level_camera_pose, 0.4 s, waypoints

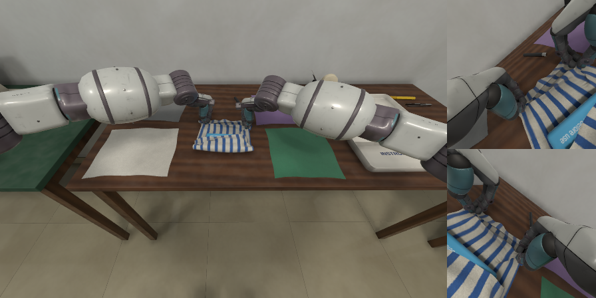R 105 503 590, -2 100 1, -13 -2 99, 0, tips 22 50 151, 30 69 154, 6 68 152. L -82 503 614, 0 100 1, -25 1 -97, 0, tips 21 -57 149, 30 -68 153, 5 -68 153. Base. Head 0 49. Camera 1323, 0 75 66, 100 0 0
R526626398498600501487498599000t500500500i500500500m500500500 L480626404500600501475501403000t500500500i500500500m500500500 B500500500 E500500

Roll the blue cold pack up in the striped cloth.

R526621396498600502487497599000t501516494i499487495m500498499 L480620402500600502475502403000t502489495i500511496m501504498
